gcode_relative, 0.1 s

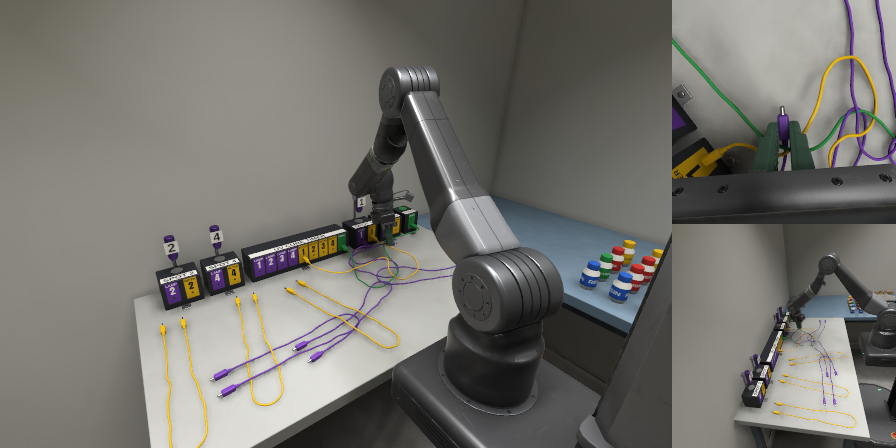R 595 -232 73, -9 -18 -98, -88 47 0, 11. Base. Camera -173 452 585, 78 -48 -40, -53 -85 -2

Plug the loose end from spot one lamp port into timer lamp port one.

G91 G1 X1.8 Y19.6 Z-0.3 A0.2 B0.4 C5.0 S0.0
